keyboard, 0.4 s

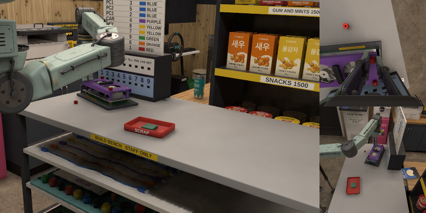R -297 310 1453, 0 100 0, -55 0 84, 14. Base. Camera 400, 1 29 96, 100 -4 0

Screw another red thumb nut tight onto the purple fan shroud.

> d1 e51 x5
